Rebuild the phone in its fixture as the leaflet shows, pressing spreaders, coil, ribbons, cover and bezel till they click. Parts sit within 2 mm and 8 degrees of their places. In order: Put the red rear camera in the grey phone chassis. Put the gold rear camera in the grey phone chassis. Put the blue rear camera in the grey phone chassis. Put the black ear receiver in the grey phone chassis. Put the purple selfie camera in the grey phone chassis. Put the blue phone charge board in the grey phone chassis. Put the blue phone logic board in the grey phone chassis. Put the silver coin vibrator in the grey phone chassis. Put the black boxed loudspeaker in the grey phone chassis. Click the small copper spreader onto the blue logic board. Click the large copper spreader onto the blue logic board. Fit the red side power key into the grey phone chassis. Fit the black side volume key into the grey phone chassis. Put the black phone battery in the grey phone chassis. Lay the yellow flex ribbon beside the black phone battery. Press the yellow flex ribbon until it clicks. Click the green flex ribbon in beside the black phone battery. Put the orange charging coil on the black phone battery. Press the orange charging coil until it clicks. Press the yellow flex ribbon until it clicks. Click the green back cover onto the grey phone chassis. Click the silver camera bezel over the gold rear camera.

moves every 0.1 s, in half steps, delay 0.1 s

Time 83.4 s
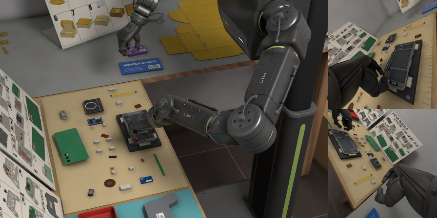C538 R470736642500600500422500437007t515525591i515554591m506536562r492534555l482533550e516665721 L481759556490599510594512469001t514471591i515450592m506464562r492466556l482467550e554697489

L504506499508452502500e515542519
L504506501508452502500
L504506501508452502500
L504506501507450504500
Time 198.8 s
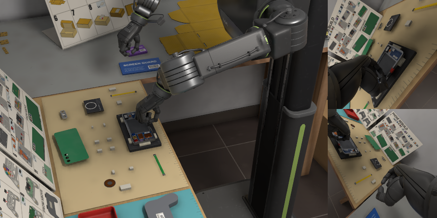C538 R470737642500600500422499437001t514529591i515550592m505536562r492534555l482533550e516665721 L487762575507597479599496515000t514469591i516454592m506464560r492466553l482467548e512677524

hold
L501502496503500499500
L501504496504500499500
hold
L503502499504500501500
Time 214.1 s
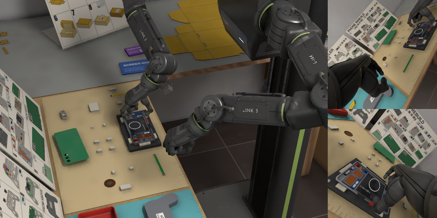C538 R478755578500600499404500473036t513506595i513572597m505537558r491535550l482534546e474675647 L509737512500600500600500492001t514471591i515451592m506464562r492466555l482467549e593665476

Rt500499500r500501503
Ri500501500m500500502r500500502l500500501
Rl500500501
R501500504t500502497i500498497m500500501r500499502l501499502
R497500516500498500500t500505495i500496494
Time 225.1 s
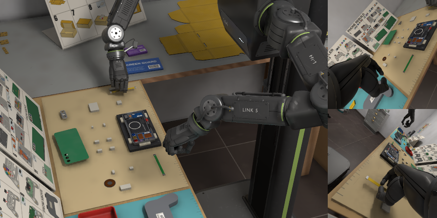C538 R464765627500600500523500403000t514531591i515546593m505536559r492534552l482534547e489676697 L509737512500600500600500492001t514471591i515451592m506464562r492466555l482467549e593665476

R506466494500504500500e499478504
R509462486500510500500e496472501
R512470476498520499500
R514482469499528497500
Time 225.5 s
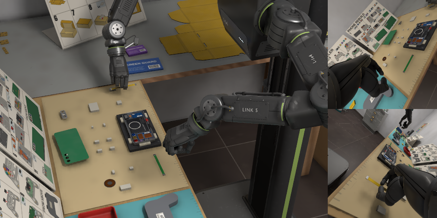C538 R465759625500600500518500402000t514531591i515546593m505536559r492534552l482534547e489671698 L509737513500600500600500492001t514471591i515451592m506464562r492466555l482467549e593665476

R516494467499532497500
R517498466499534497500e486484483
R518498464498536499500e484484478
R518498462498536499500e481484473
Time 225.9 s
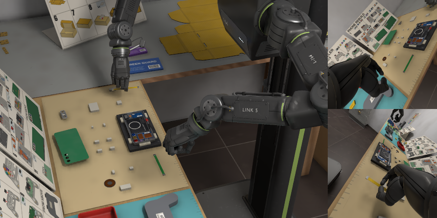C538 R467759619501600500499500400000t514531591i515546593m505536559r492534552l482534547e487668696 L509737512500600500600500492001t514471591i515451592m506464562r492466555l482467549e593665476

R521496458499534497500e486496479
R521496458497534497500e498524493
R521498458497536497500e510548507
R518498462498536499500e517562512
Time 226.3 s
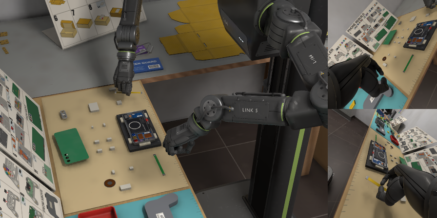C538 R471759612503600499480499402000t514531591i515546593m505536559r492534552l482534547e486671694 L509737512500600500600500492001t514471591i515451592m506464562r492466555l482467549e593665476

R515498465498538499500
R513498466498538499500
R513500464498538499500
R514498461498536499500
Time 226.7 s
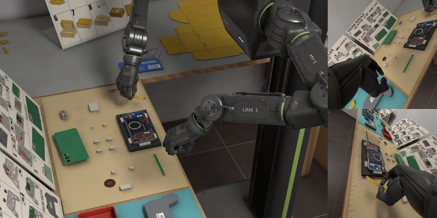C538 R473758606503600498460499408000t514531591i515546593m505536559r492534552l482534547e488680694 L509737513500600500600500492001t514471591i515451592m506464562r492466555l482467549e593665476

R514498461498536499500
R514496462497536501500
R516496463497536501500
R516498463498536499500
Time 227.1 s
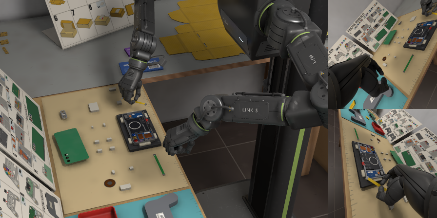C538 R475758599503600497442499419000t514531591i515546593m505536559r492534552l482534547e489688691 L509737512500600500600500492001t514471591i515451592m506464562r492466555l482467549e593665476

R518498464498536499500
R518500462498536499500
R516500463498536499500e493536454
R516500463498536499500
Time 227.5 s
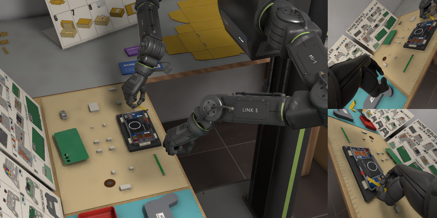C538 R478758593503600495426499432000t514531591i515546593m505536559r492534552l482534547e488695684 L509737512500600500600500492001t514471591i515451592m506464562r492466555l482467549e593665476

R516500463499534497500
R518498462499534497500
R516500461501536498500
R516500463500536500500
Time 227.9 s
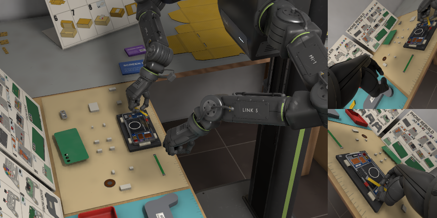C538 R480758586503600494414500449000t514531591i515546593m505536559r492534552l482534547e488701676 L509737512500600500600500492001t514471591i515451592m506464562r492466555l482467549e593665476

R518500462498536499500e496524434
R519498460498534499500e463472417
R520502464499532497500e438424397
R513506473500528500500e435400392
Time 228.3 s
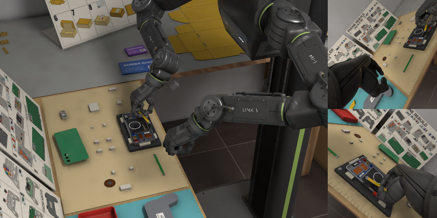C538 R483759579503600492406500466000t514531591i515546593m505536559r492534552l482534547e483699663 L509737512500600500600500492001t514471591i515451592m506464562r492466555l482467549e593665476

R504512487502520501500e455418417
R501514498502512501500e477448447
R499514504e490474472
R501512504e495486482
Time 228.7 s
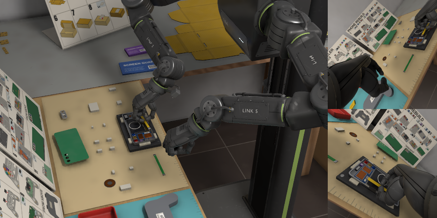C538 R484761577502600492403500475000t514531591i515546593m505536559r492534552l482534547e478689652 L509737512500600500600500492001t514471591i515451592m506464562r492466555l482467549e593665476

Re497492489
hold
hold
hold
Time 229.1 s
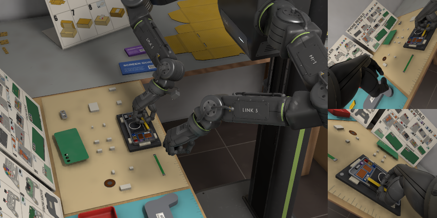C538 R484762577502600493403500475000t514531591i515546593m505536559r492534552l482534547e477688651 L509737512500600500600500492001t514471591i515451592m506464562r492466555l482467549e593665476

hold
R501504503499500496500
R501508503498502493500
R501508503498502493500
hold
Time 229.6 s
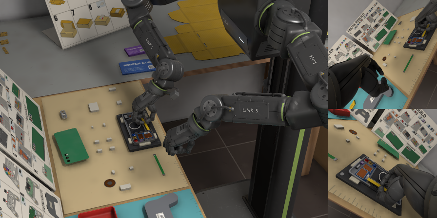C538 R484763577505600492403503476000t514531591i515546593m505536559r492534552l482534547e478688651 L509737512500600500600500492001t514471591i515451592m506464562r492466555l482467549e593665476

hold
hold
R499500504501506498500e498494493
R499500504504512495500e497490484
R499500504503512497500
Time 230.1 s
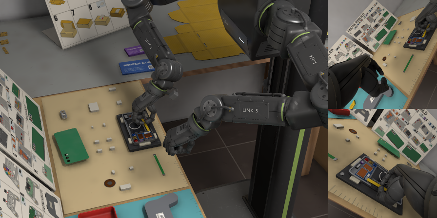C538 R484763577506599492403504478000t514530591i515546593m505536559r492534552l482534547e477688651 L509737512500600500600500492001t514471591i515451592m506464562r492466555l482467549e593665476

hold
hold
hold
hold
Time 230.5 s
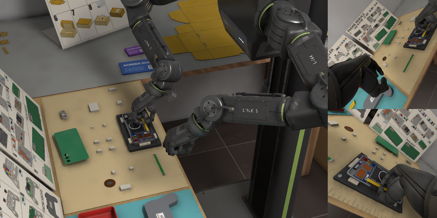C538 R483763577507600493402506482000t514530591i515546593m505536559r492534552l482534547e477687650 L509737512500600500600500492001t514471591i515451592m506464562r492466555l482467549e593665476

hold
R501498503500504500500e499494491
R500500500502506501500e497488484
hold
hold
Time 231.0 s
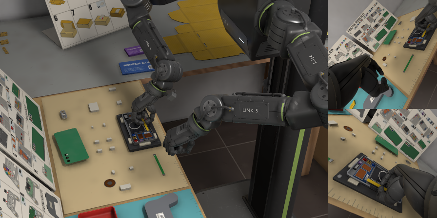C538 R483763577507600493401506484000t514530591i515546593m505536559r492534552l482534547e477686648 L509737512500600500600500492001t514471591i515451592m506464562r492466555l482467549e593665476

hold
hold
hold
Rt501500500i500501500
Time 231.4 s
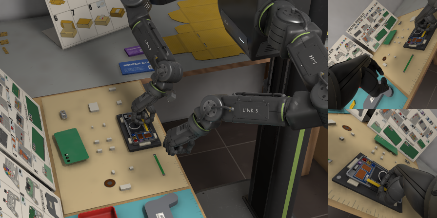C538 R483763577507600494401506485000t514533590i516544592m505536559r492534552l482534547e477686647 L509737512500600500600500492001t514471591i515451592m506464562r492466555l482467549e593665476

Rt500498501i500503501m500500502r500500502l500500501
R503498503t500496501i499505500l500499502
Rm500500502
Rr500500501
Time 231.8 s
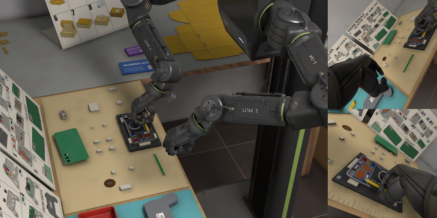C538 R483763577507600494401506485000t515531590i515547592m505536561r492534554l482533548e477686647 L509737512500600500600500492001t514471591i515451592m506464562r492466555l482467549e593665476

Ri500501500
R501498503
R501496503e496486492
R499490502t500496500i500502500e495480490
R499480502501500503500t500498500e492470485
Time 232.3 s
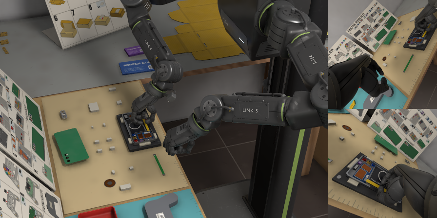C538 R483763577507600494401506485001t515529591i515549592m505536561r492534555l482533549e476684647 L509737512500600500600500492001t514471591i515451592m506464562r492466555l482467549e593665476

R500476506505500506500t500499500e493468481
R503476511511500512500m500500501l501500501e492454464
R502484515513500512500t500501500r500500501e495452455
R501490511e497462463
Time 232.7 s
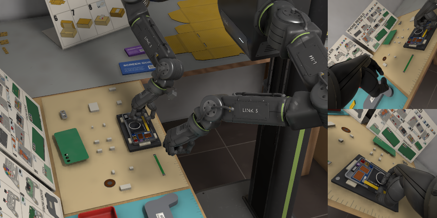C538 R483760578503600497401502485003t515527591i515551592m505536562r492534555l482533549e475678642 L509737512500600500600500492001t514471591i515451592m506464562r492466555l482467549e593665476

hold
hold
hold
hold
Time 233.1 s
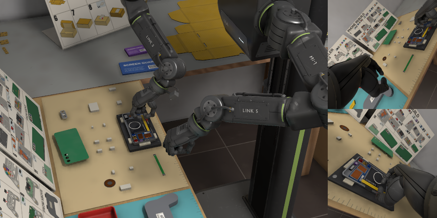C538 R483759579500600500401500485002t515528591i515551592m505536562r492534555l483533550e475675640 L509737512500600500600500492001t514471591i515451592m506464562r492466555l482467549e593665476

R503502499501496498500
R506504495502490494500
R507508492502486492500
R507508492500486492500
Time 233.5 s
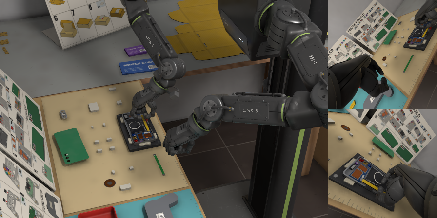C538 R483760579502600501402502482002t515528591i515551592m505536562r492534556l483533550e475675640 L509737512500600500600500492001t514471591i515451592m506464562r492466555l482467549e593665476

R506508495500490494500
R504508499
R504506501
R501506503
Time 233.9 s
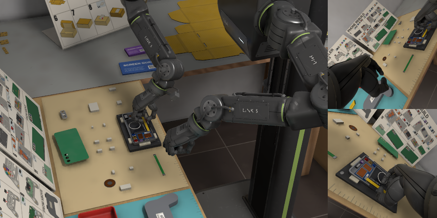C538 R484761578505600501403505477002t515528591i515551592m505536562r492534556l483533550e475676640 L509737512500600500600500492001t514471591i515451592m506464562r492466555l482467549e593665476

R501504503
hold
hold
hold
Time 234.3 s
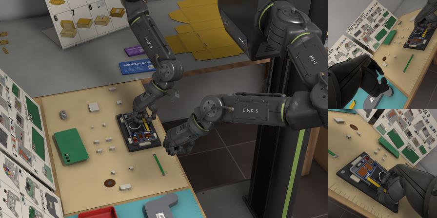C538 R484762578505600501403505476002t515528591i515551592m505536562r492534556l483533550e475676640 L509737512500600500600500492001t514471591i515451592m506464562r492466555l482467549e593665476

R501502503
hold
R501504503
R501506503
hold
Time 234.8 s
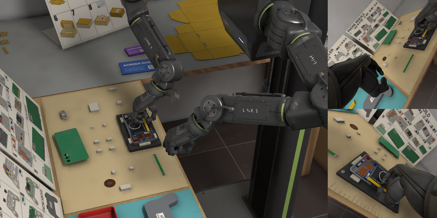C538 R484762578505600501403505476002t515528591i515551592m505536562r492534556l483533550e475677640 L509737512500600500600500492001t514471591i515451592m506464562r492466555l482467549e593665476

hold
hold
Rt500503500i500497500
Rt500505500i500495500
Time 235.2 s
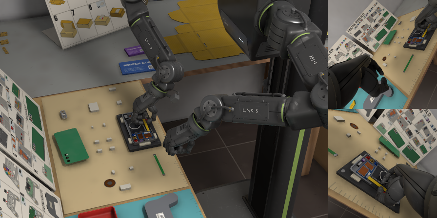C538 R484763578505600501403505477002t515529591i515550592m505536562r492534556l483533550e475677640 L509737512500600500600500492001t514471591i515451592m506464562r492466555l482467549e593665476

Ri500495500
Rt500504500i501495500
R501498503t500503500i501495500
R501494504t500504500i500499500
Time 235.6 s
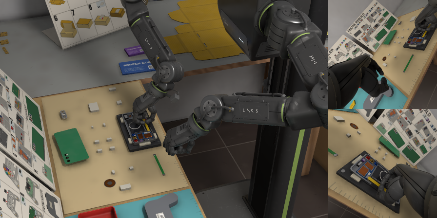C538 R484763578505600501403505477000t515534591i516545593m505536562r492534556l483533550e475677640 L509737512500600500600500492001t514471591i515451592m506464562r492466555l482467549e593665476

R501490504t500500498i500498498
R501486503t500502498i500496497m500500498r500500498l500500499
R501486503i501496498l500500498
R501488503500498500500m500500498r500500498
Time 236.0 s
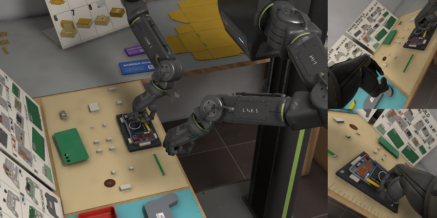C538 R484761578505600501403505477000t514534590i516543591m506536561r492534554l482533549e475676640 L509737512500600500600500492001t514471591i515451592m506464562r492466555l482467549e593665476

Rm500500498r500500498
Rr500501498l500501499
hold
Rm500500499
hold
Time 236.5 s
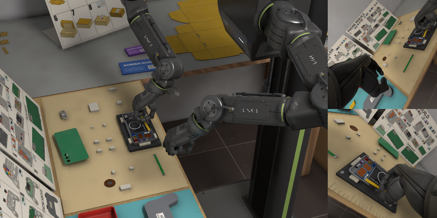C538 R484761578505600501403505476000t514534590i516543592m506536558r492535552l482534547e475675641 L509737512500600500600500492001t514471591i515451592m506464562r492466555l482467549e593665476

Rt500501499i500499499
Rt500498500i499502500m500500502r500500501l500500501
Rt500495500i499506500m500500504r500500502l500499502
Rt500495500i499507500m500500502l500499502
Rm500500502r500500502
Rl500500501
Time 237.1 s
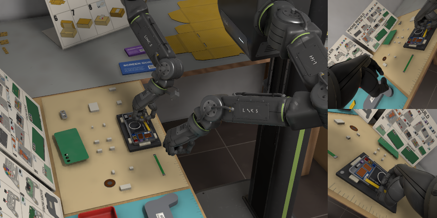C538 R484761578505600501403505476001t514529590i515550592m506536561r492534554l482533549e475675641 L509737512500600500600500492001t514471591i515451592m506464562r492466555l482467549e593665476

hold
Rr500499501
R501494503499500502500
R501486504
R500482508499500504500e497484501
R498484514498500508500
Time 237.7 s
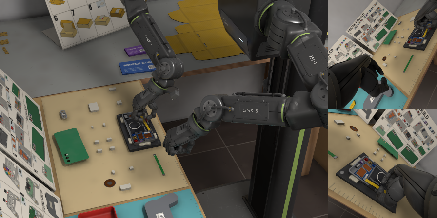C538 R484759578504600501403505476002t514528590i515551592m506536562r492534556l482533550e475674641 L509737512500600500600500492001t514471591i515451592m506464562r492466555l482467549e593665476

R497488516497500510500
hold
hold
hold
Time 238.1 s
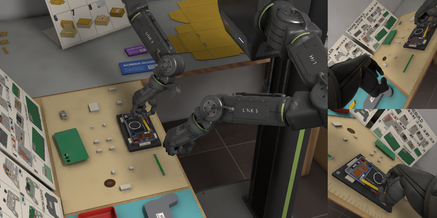C538 R483758580500600500403500476002t514528590i515551592m506536562r492534556l482533550e475673642 L509737512500600500600500492001t514471591i515451592m506464562r492466555l482467549e593665476

hold
R503506497501496498500i500499500
R504512493501492496500
R507516492502488492500
R507516492502488492500
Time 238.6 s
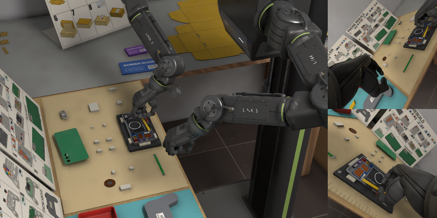C538 R484759579502600501404502472002t514528590i515550592m506536562r492534556l482533550e475674641 L509737512500600500600500492001t514471591i515451592m506464562r492466555l482467549e593665476

R504514495502490494500
R503510499
R502508501
R501506503
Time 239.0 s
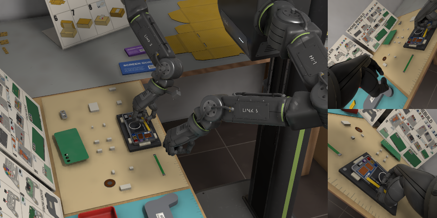C538 R484761578504600502405505468002t514528590i515550592m506536562r492534556l482533550e475675641 L509737512500600500600500492001t514471591i515451592m506464562r492466555l482467549e593665476

hold
hold
hold
R499502502
R500504500
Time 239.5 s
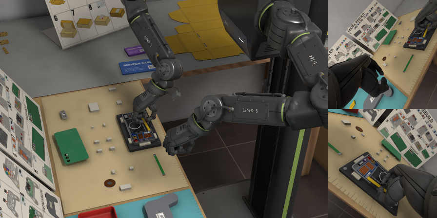C538 R484762578504600502405505468002t514528590i515550592m506536562r492534556l482533550e475675641 L509737512500600500600500492001t514471591i515451592m506464562r492466555l482467549e593665476

R500504500
R502504501
hold
hold
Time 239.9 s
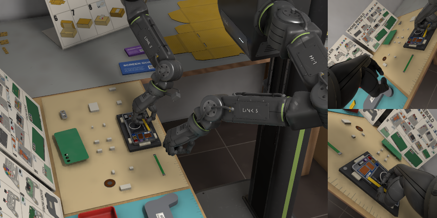C538 R484763578504600502405505468002t514528590i515550592m506536562r492534556l482533550e475676641 L509737512500600500600500492001t514471591i515451592m506464562r492466555l482467549e593665476

hold
Rt500504500i500495500
hold
Rt500504500i500495500
Rt500503500i500496499
